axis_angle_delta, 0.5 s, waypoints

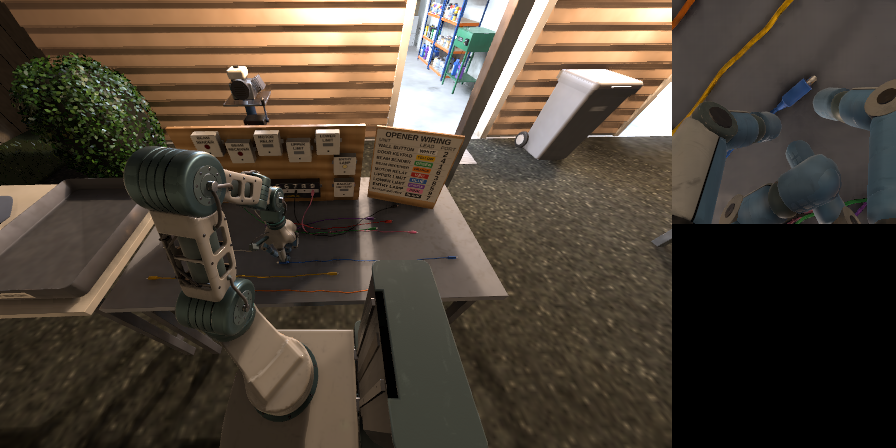R 116 -382 52, -5 0 -100, 6 -100 0, 13, tips 0 -16 157, 43 0 157, 0 16 158, 24 0 99. Base. Head -90 48. Camera -60 84 726, 0 -67 -74, -100 0 0

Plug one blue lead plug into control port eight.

position: 0.3 1.0 -2.6; rotation: 0.05 -0.03 -1.00 1.9; gripper: 1.3; thumb: 0.0 0.0 0.0; index: 0.0 0.0 0.1; middle: 0.0 0.0 0.0; ring: 0.0 0.0 0.0
base: 0.0 0.0 0.0
head: 0.1 0.0
